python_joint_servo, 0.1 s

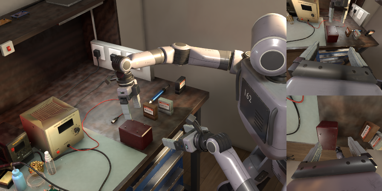R joints 99 25 -85 52 -78 102 61, 565 -211 127, -9 15 -98, -51 -85 -8, 86. L joints 50 36 -43 126 -117 57 10, 440 24 157, 44 -81 -39, -87 -48 1, 94. Torso joints 303. Camera 676 1004 1001, -11 -83 -55, -98 18 -8
right.servo_j([1.722, 0.431, -1.490, 0.912, -1.366, 1.776, 1.058])
right.gripper.move(0.086)
left.servo_j([0.877, 0.632, -0.744, 2.190, -2.047, 0.996, 0.179])
left.gripper.move(0.094)
torso.move(0.303)

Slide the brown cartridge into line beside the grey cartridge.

right.servo_j([1.713, 0.545, -1.480, 1.097, -1.393, 1.727, 0.975])
left.servo_j([0.971, 0.436, -0.862, 2.064, -2.251, 1.135, 0.340])
